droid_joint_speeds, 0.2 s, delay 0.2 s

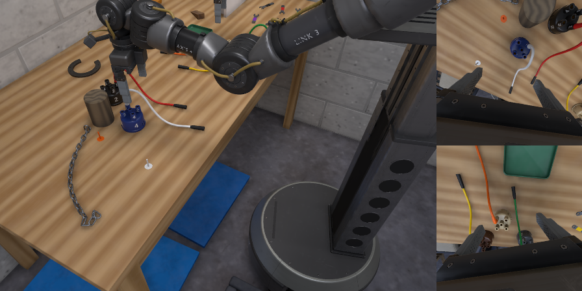R joints 84 51 -110 95 -66 -6 134, 493 -400 166, 0 0 -100, 0 -100 0, 110. L joints 43 -10 -12 63 2 -107 14, 641 106 182, 0 0 -100, 0 -100 0, 110. Torso joints 901. Base. Camera 288 793 725, 12 -68 -73, -98 -18 0

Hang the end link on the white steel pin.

[0.01, 0.00, 0.01, 0.01, -0.01, 0.00, 0.01, 0.00, -0.01, 0.00, 0.00, 0.02, 0.00, -0.01, 0.00, 0.00, 0.000, 0.052, -0.001, -0.09]
